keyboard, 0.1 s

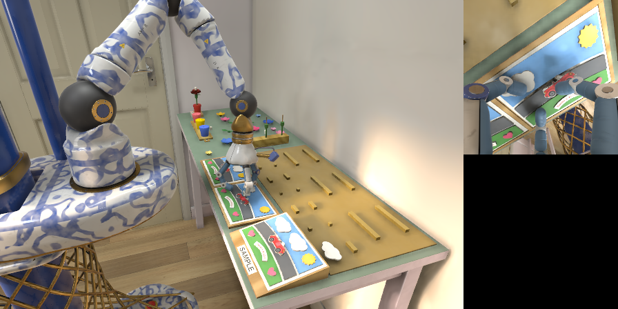R 14 460 690, -5 98 -18, -70 -16 -69, 46, tips 0 -31 131, 27 16 132, -27 16 132. Base. Camera 470, -1 44 90, 100 3 0

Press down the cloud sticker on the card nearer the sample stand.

> r6 z3
